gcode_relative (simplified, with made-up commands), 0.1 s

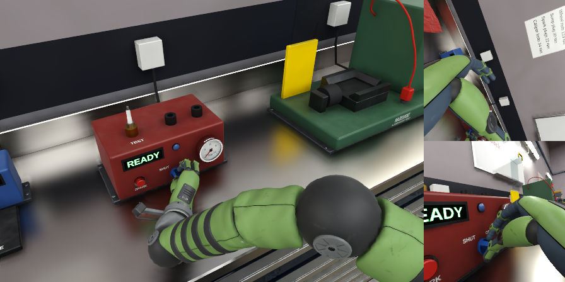R 801 15 54, 85 -25 -47, 12 -76 64, 17, tips 14 23 147, 23 57 143, 6 54 144. L 561 436 447, 50 -86 11, -85 -46 25, 118, tips 15 27 141, 23 -110 144, 6 -110 144. Camera 166 280 649, 70 -41 -58, -52 -85 -2

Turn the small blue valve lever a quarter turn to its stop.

T1 G91 G1 X-0.2 Y-0.7 Z-0.2 A0.9 B0.2 C0.0 S13.7
T1 M100 (index) 0.0 -1.2 0.0
T1 M100 (middle) 0.0 -1.5 0.0
